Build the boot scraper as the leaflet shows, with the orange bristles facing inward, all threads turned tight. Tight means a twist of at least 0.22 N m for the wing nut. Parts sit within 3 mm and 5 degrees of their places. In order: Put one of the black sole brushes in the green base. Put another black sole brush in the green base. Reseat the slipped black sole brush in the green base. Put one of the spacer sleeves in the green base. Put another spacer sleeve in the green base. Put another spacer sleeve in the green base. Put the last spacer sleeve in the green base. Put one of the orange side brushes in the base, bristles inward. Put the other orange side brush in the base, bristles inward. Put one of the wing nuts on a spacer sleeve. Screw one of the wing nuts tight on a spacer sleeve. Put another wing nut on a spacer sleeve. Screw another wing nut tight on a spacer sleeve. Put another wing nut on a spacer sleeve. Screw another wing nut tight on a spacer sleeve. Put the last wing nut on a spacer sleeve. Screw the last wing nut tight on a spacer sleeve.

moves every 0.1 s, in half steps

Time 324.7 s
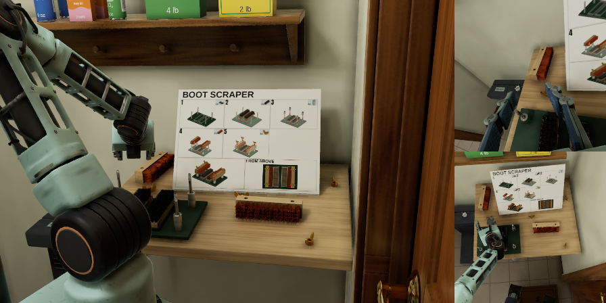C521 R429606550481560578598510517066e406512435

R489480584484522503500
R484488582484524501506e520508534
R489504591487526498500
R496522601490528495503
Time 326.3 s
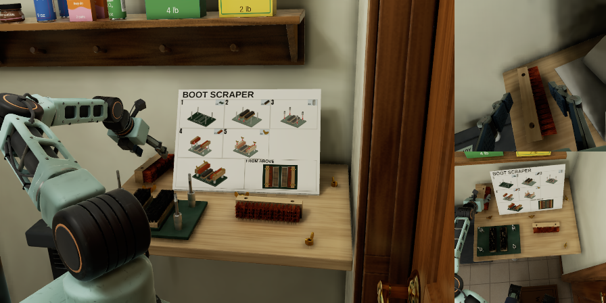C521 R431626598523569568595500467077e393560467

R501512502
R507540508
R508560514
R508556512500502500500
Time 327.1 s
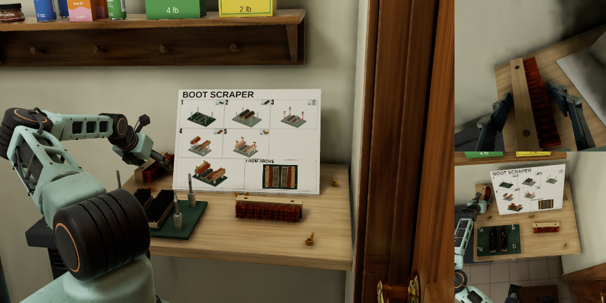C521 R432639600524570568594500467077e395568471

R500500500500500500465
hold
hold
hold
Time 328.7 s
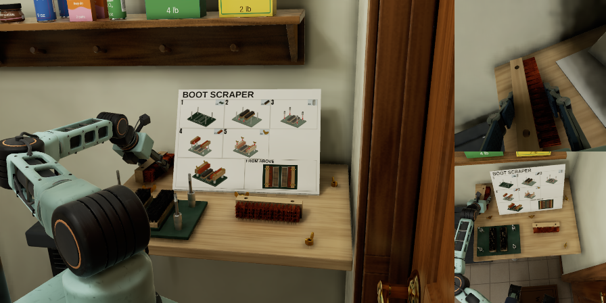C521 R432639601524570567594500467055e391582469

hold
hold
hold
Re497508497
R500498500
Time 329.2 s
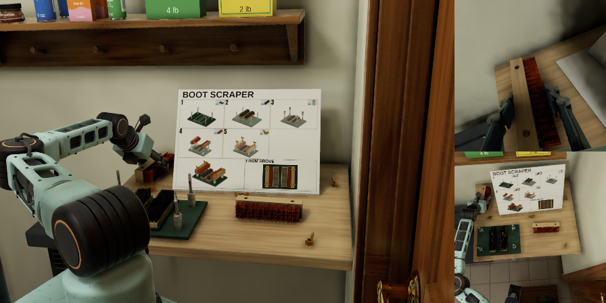C521 R432639601524570568594500467055e391582469

Re496554495
R500496500
R500496500502500499500
Re501590498
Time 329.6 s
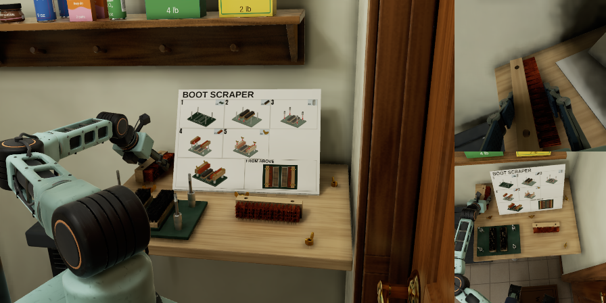C521 R432638601524569568594500467055e391582469

Re522656498
R490502503e531620499
R494498502502498501500e530572502
Re530554504
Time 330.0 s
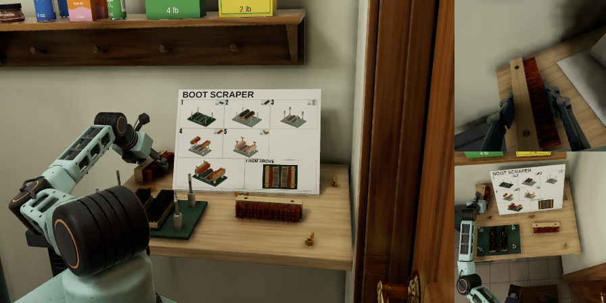C521 R432639600524570568594500467055e396606469

R499490498e522536504
R496458493
R494422481500498500500
R491400461
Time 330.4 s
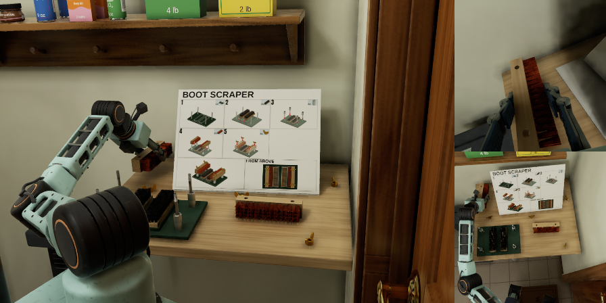C521 R431630599523569568595500468055e397607469

R484402440500496500500e460474478
R481416416500494500500
R485436400498494501500
R489450391498496499500
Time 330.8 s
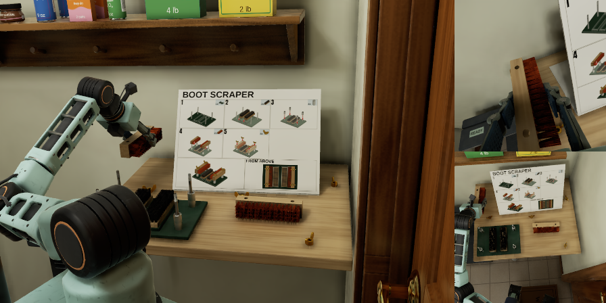C521 R427610579519569570596501473055e386604461

R489458386498496499500e454512445
R488462383498494499500e461516445
R490470382498494499500e462512442
R494488381498496499500e465518437
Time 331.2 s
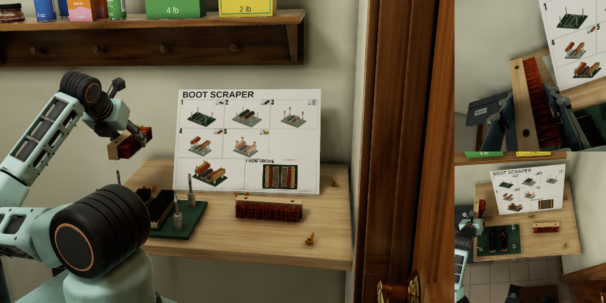C521 R425602553516569571597501477055e376607448

R498506380498496501500e470528434
R501520389498496501500e479536437
R504528407e485532442
R504528428496498499500e485520450
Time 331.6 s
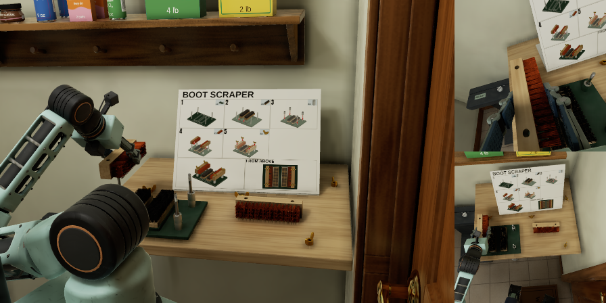C521 R425605531514568572598501480055e371615434

R503520453e487508464
R502512479498500499500
R502504493
hold
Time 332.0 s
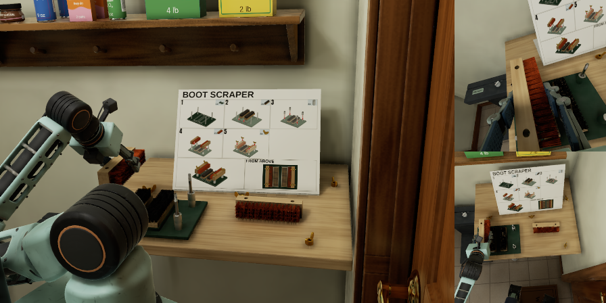C521 R426608526514569571598500481055e370616429

hold
R470502505e509524495
R460504506e510530491
R476504503
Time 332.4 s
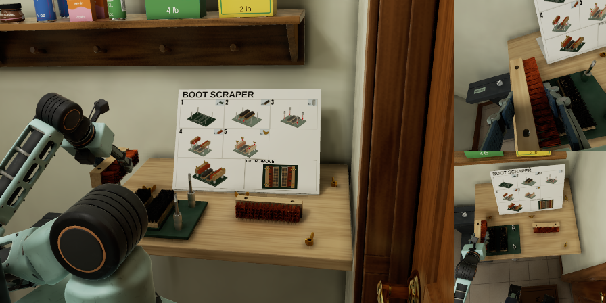C521 R420608527515569570598500480055e371620428

hold
hold
hold
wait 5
R502500501 B499501500
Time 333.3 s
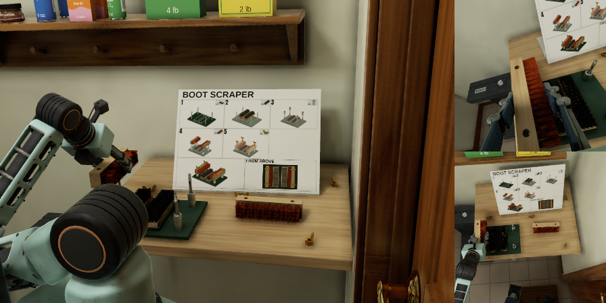C521 R420608527514569571598500481055e371620428

R507498502 B498502500
R509498503 B496503500
R511500503 B495504500
R514500504 B494505500
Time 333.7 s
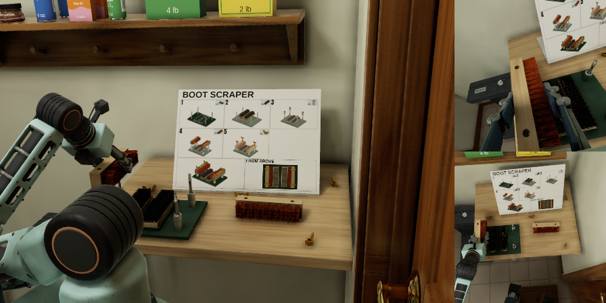C521 R420608527514570570598500481055e369619429

R516498506 B493505500
R518498505 B492506500
R521498506 B491507500
R523500508 B490508500
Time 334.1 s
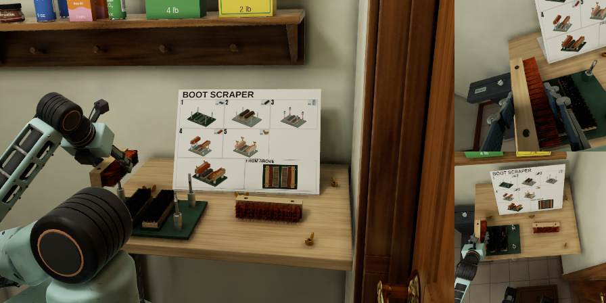C521 R420608527514570571598500481055e366618430

R525500507 B490508501
R528500509e511498524 B489509501
R528500509 B489509500
R528498509 B488509500
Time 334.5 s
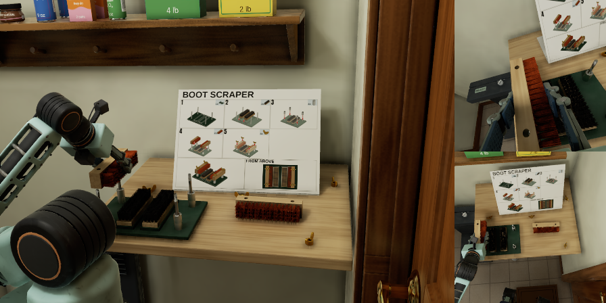C521 R420608527514570570598500481055e362617433

R530498510 B487510500
R530498510 B487510500
R530498510 B487510500
R532500509 B488510501
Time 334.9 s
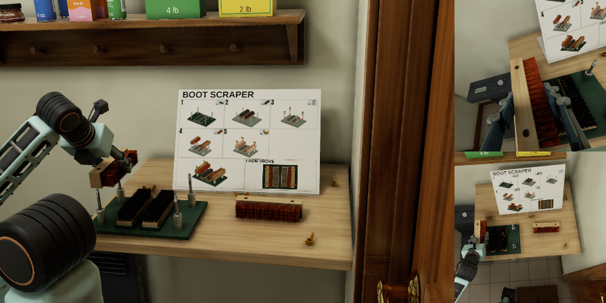C521 R420608527514570571598500481055e357615436

R530500510 B488510501
R528500510e516498525 B488510500
R529498508 B487510500
R528498509 B488509500
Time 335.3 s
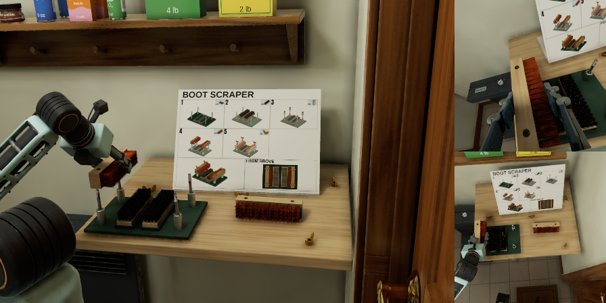C521 R420608527513570571598500481055e353613439

R526498509 B489509500
R526500509 B490508500
R523500506 B490508500
R523498506 B491507500
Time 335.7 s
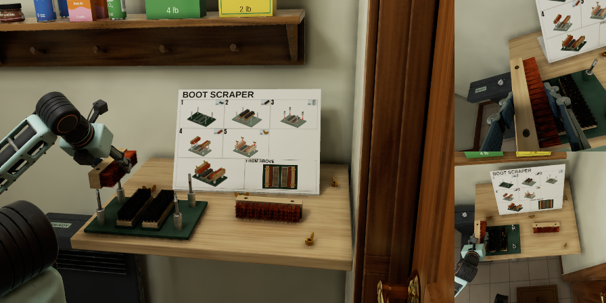C521 R420608527513570571598500481055e350612441

R519498507 B492506500
R516500506499502498500 B493505500
R514500504 B494505500
R509500503 B495504501
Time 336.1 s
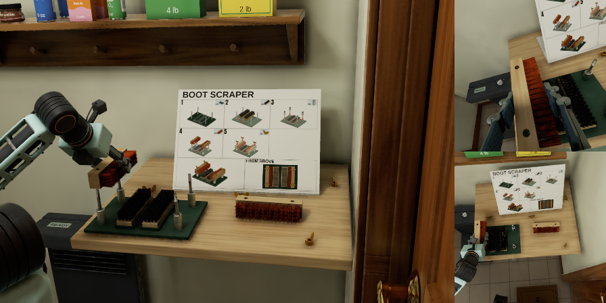C521 R420608527514570570598500480055e348611442

R509500502 B496503501
R506498500 B497502500
R504498501
hold
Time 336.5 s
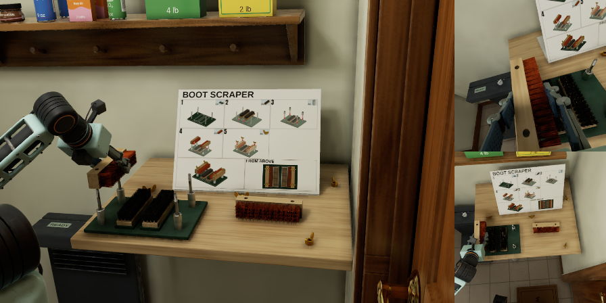C521 R419608527514570570598500480055e347610443

hold
hold
hold
Re481470491
Re464436484
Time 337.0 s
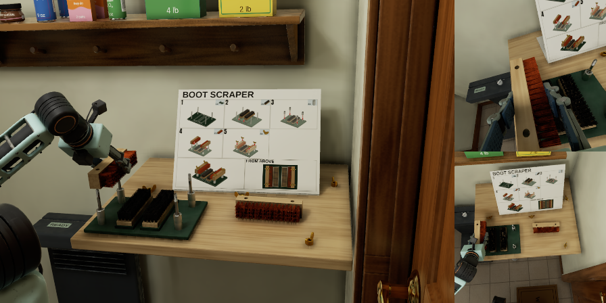C521 R420608527514570570598499480055e345608442

R499500498e460424478
Re467420479
Re470418477
Re474414474
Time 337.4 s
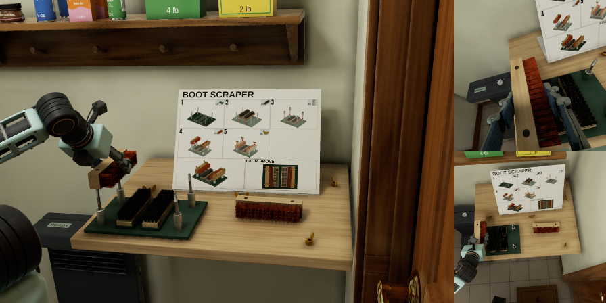C521 R420608527514569571598500481055e338590438

R499500498e482412476
Re489410476
Re495408476
Re501410477
